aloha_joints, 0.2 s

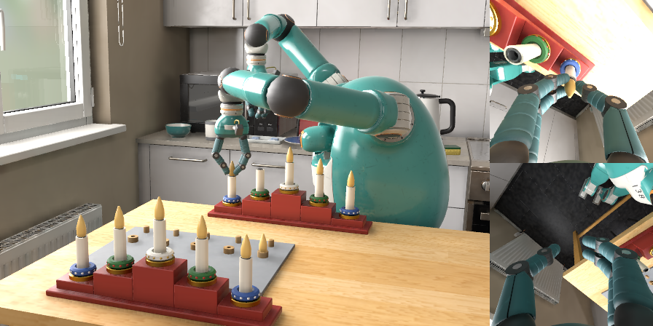R joints 151 77 -109 127 -48 81 133, 299 -173 249, -1 -1 -100, -42 91 0, 34, tips 0 -26 146, 12 24 146, -12 25 147. L joints 101 53 -71 109 -79 92 84, 409 88 129, 0 0 -100, 100 9 0, 7, tips 0 13 145, 12 -11 146, -12 -12 147. Torso joints 475. Base. Camera 611 1651 467, -15 -97 -20, -99 15 1
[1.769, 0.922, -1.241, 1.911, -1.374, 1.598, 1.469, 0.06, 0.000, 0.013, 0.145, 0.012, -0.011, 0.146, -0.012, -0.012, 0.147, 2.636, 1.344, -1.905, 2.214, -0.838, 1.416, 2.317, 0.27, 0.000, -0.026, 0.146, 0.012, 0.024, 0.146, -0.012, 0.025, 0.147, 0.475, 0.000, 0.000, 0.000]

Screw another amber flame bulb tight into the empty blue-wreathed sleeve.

[1.750, 0.914, -1.216, 1.913, -1.389, 1.616, 1.000, 0.00, 0.000, 0.001, 0.141, 0.012, -0.004, 0.144, -0.012, -0.003, 0.144, 2.636, 1.344, -1.905, 2.214, -0.838, 1.416, 2.317, 0.27, 0.000, -0.026, 0.146, 0.012, 0.025, 0.146, -0.012, 0.025, 0.146, 0.475, 0.000, 0.000, 0.000]
